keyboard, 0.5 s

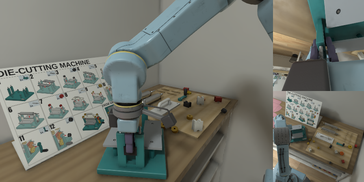R -23 247 316, -1 100 0, 11 0 99, 19. Base. Camera 336, -1 32 95, 100 3 0

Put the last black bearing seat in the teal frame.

> z15
